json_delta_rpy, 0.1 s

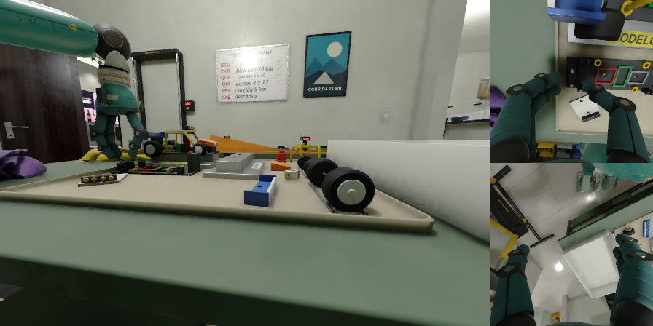R 291 -232 1178, 0 0 -100, 0 100 0, 126, tips 0 -75 146, 12 74 147, -12 74 147. L 327 516 904, 0 -1 -100, 45 -89 0, 31, tips 0 25 145, 12 -24 147, -12 -24 147. Base. Head 34 9. Camera 168 52 936, 82 56 -15, 56 -83 0

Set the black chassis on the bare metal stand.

{"left": {"position": {"x": 0.6, "y": 0.0, "z": -3.5}, "rotation": {"roll": 0.2, "pitch": 0.1, "yaw": 0.3}, "grip": 0.24, "thumb": {"thumb_x": 0.0, "thumb_y": -2.4, "thumb_z": 0.6}, "index": {"index_x": 0.0, "index_y": 2.7, "index_z": 0.5}, "middle": {"middle_x": 0.0, "middle_y": 2.7, "middle_z": 0.5}}}
